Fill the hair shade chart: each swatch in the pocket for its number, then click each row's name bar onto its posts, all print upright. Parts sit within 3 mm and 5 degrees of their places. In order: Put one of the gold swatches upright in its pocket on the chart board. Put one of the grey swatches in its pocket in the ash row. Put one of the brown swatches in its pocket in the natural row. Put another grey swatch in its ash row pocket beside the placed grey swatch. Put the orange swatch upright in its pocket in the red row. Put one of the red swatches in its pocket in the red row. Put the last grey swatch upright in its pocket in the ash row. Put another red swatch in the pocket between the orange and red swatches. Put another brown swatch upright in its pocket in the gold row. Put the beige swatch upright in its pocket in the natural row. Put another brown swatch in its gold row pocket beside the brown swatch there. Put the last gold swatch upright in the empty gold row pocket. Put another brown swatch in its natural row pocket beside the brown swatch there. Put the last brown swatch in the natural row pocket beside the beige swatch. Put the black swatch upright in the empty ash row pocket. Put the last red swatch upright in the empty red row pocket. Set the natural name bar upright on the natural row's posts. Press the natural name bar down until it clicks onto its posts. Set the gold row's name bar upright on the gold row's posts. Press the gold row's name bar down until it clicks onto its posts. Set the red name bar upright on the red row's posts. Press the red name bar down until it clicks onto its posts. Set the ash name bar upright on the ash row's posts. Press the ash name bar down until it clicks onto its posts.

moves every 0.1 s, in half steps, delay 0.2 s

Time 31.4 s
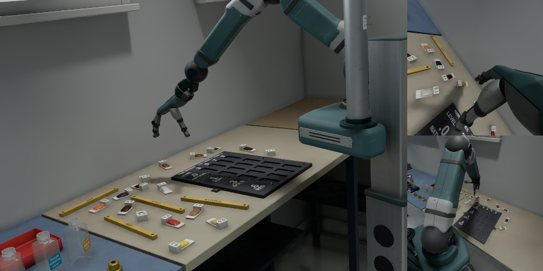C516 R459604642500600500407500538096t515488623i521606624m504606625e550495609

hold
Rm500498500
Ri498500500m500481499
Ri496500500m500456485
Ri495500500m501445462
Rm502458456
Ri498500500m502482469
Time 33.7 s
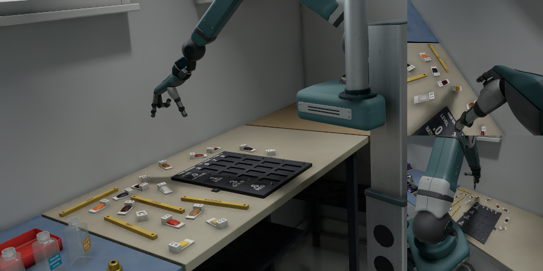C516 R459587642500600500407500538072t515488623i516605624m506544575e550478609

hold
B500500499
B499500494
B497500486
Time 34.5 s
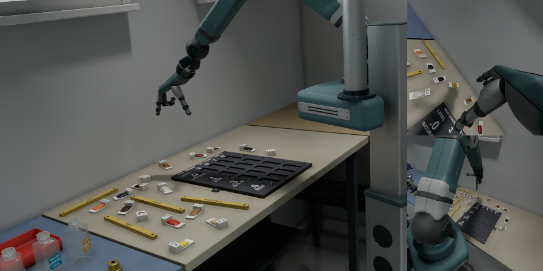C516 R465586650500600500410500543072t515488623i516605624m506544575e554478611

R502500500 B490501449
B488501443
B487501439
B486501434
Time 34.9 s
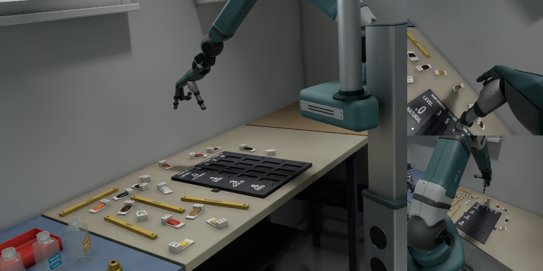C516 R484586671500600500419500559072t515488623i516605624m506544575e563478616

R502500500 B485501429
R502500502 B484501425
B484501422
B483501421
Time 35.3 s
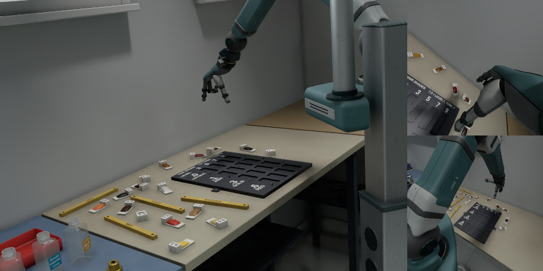C516 R512586692500600500434500575072t515488623i516605624m506544575e576478620

B483501420
B483501418
B483501418
B483501419
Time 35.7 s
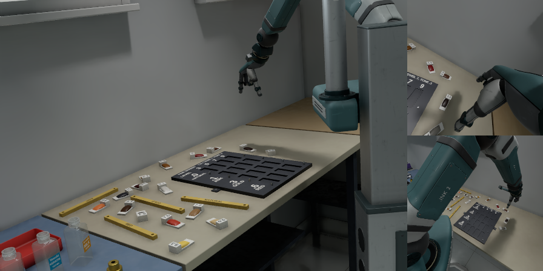C516 R543586705500600500452500588072t515488623i516605624m506544575e592478621

B483501421
B484501422
B485501426
B485501429
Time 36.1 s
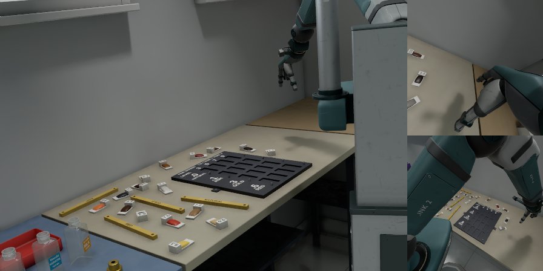C516 R580586711500600500475500597072t515488623i516605624m506544575e607478618

B486501434
B487501439
B488501446
R500500500 B490501452
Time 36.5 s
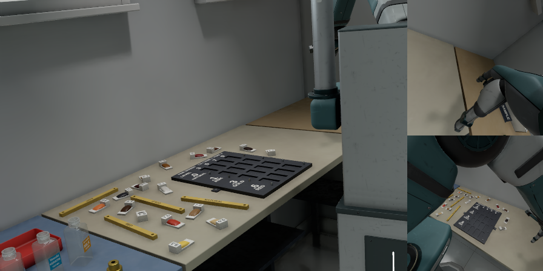C516 R612586710500600500495500600072t515488623i516605624m506544575e620478613

B491501458
B492501465
R500500500 B494501473
B496501481
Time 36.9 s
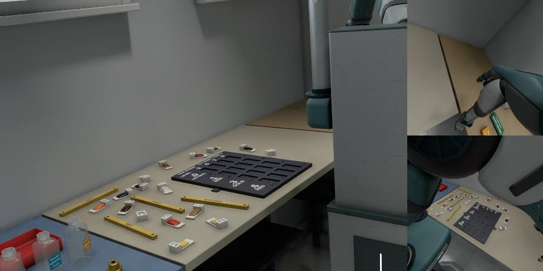C516 R632586705500600500509500600072t515488623i516605624m506544575e627478608

R500500502 B498500488
hold
R498500500 B498500503
B495500512
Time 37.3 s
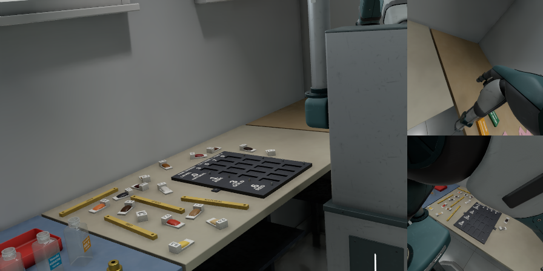C516 R637586704500600500512500599072t515488623i516605624m506544575e629478607

B492500523
B489500533
B486500541
R498498500 B483500549
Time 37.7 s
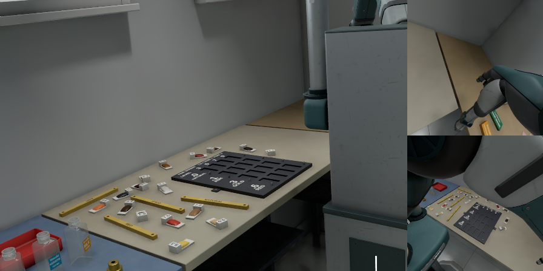C516 R625586702500600500507500600072t515488623i516605624m506544575e622478605

B480499556
B477499563
R498500498 B476499568
B474499574
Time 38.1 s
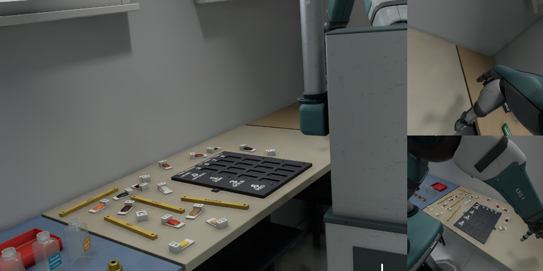C516 R588586694500600500488500599072t515488623i516605624m506544575e606478599

R500500500 B473498579
B472498582
B471498582
B470498582
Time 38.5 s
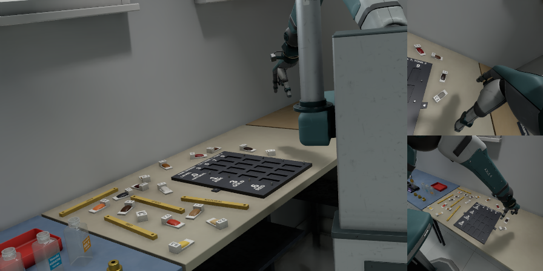C516 R545586675500600500465500594072t515488623i516605624m506544575e585478587

B471498583
B472498582
B472498579
B473498574
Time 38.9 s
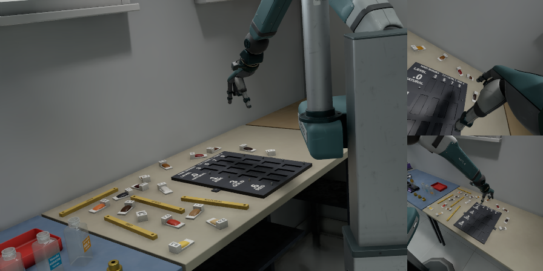C516 R506586644500600500443500582072t515488623i516605624m506544575e566478569

B475498570
B478498564
B480498557
B482498549
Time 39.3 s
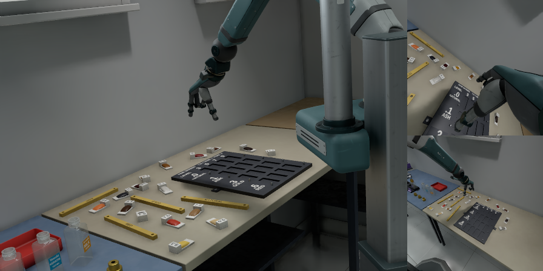C516 R482586615500600500429500570072t515488623i516605624m506544575e554478549

R502500500 B485499540
B488499532
R502500502 B491499524
B494499515
